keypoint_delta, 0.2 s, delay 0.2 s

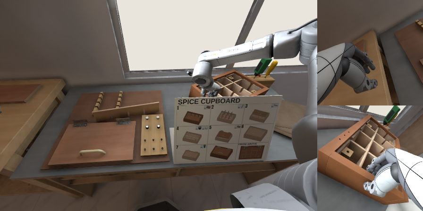R 279 498 533, 1 100 0, 90 -1 43, 17, tips 16 36 133, 27 69 136, 8 70 136, -11 45 62. L -633 363 299, 0 100 0, 31 0 -95, 24, tips 15 -30 134, 26 -70 135, 6 -70 136, -11 -44 71. Base. Head -13 46. Camera 586, 0 72 69, 100 0 0

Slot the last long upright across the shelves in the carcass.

R449500517510500509485500491t504536483i495476490m497477489r500501498 L499500499499500505502500497t500500500r500500500 B500500500
